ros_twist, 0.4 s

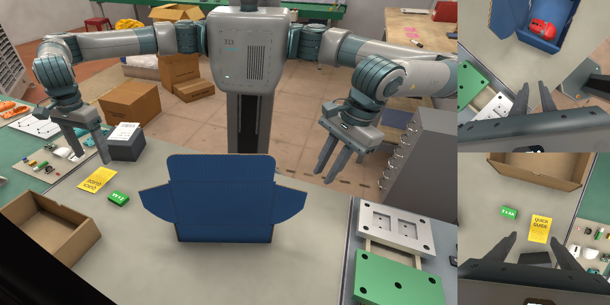R 586 -385 109, 1 1 -100, -13 -99 -1, 92. L 569 279 141, 3 -17 -98, -75 -66 9, 26. Base. Camera 1077 146 595, -76 -17 -63, -21 98 -1

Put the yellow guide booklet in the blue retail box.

right_twist: {linear: {x: 0.000, y: -0.024, z: -0.140}, angular: {x: -0.01, y: 0.00, z: -0.11}}
right_gripper: {position: 0.092}
left_twist: {linear: {x: 0.000, y: -0.001, z: 0.000}, angular: {x: 0.00, y: 0.00, z: 0.00}}
left_gripper: {position: 0.026}
cmd_vel: {linear: {x: 0.000, y: 0.000}, angular: {z: 0.000}}
